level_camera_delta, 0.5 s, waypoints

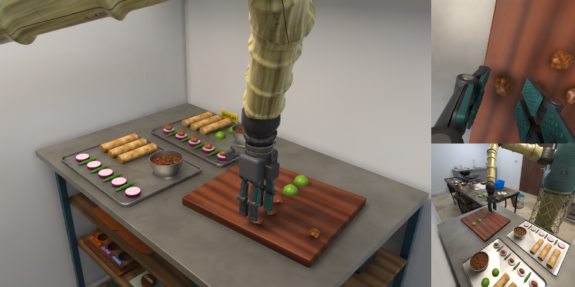R 97 565 826, 0 100 0, 69 0 72, 45. Base. Camera 639, 0 43 90, 100 0 0

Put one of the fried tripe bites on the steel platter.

R502531499 B500500500
